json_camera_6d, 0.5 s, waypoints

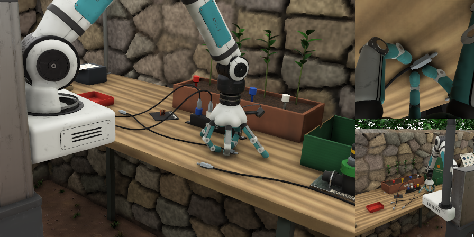R 141 97 1194, -4 95 32, -65 22 -73, 27, tips 0 -21 133, 111 -36 131, 13 17 132, -13 18 132, -112 -37 129. Base. Camera 476, 4 -94 -33
{"arm": {"position": [0.141, 0.097, 1.194], "rotation": [0.762, 0.234, -0.603, -0.646, 0.218, -0.732], "gripper": 0.027, "thumb": [0.000, -0.021, 0.133], "index": [0.111, -0.036, 0.131], "middle": [0.013, 0.017, 0.132], "ring": [-0.013, 0.018, 0.132], "little": [-0.112, -0.037, 0.129]}, "base": [0.000, 0.000, 0.000]}

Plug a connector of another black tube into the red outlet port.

{"arm": {"position": [0.141, 0.100, 1.195], "rotation": [0.762, 0.233, -0.604, -0.646, 0.218, -0.731], "gripper": 0.016, "thumb": [0.000, -0.016, 0.133], "index": [0.112, -0.037, 0.130], "middle": [0.010, 0.013, 0.132], "ring": [-0.010, 0.014, 0.132], "little": [-0.113, -0.037, 0.129]}, "base": [0.000, 0.000, 0.000]}
